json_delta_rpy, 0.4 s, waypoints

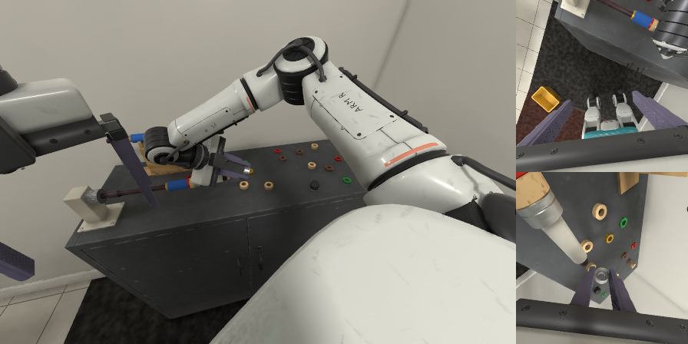R 470 -328 93, -7 -75 -65, 37 -63 69, 29. L 373 4 249, 0 0 -100, 0 -100 0, 128. Head -44 40. Camera 131 -59 455, 54 -53 -65, -70 -72 0

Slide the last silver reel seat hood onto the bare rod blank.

{"right": {"position": {"x": 14.1, "y": 46.9, "z": -6.7}, "rotation": {"roll": 1.5, "pitch": 19.3, "yaw": 16.5}, "grip": 0.00}, "left": {"position": {"x": 0.0, "y": -0.1, "z": 0.1}, "rotation": {"roll": -0.1, "pitch": 0.0, "yaw": 0.0}}, "head": {"pan": 0.1, "tilt": 0.0}}
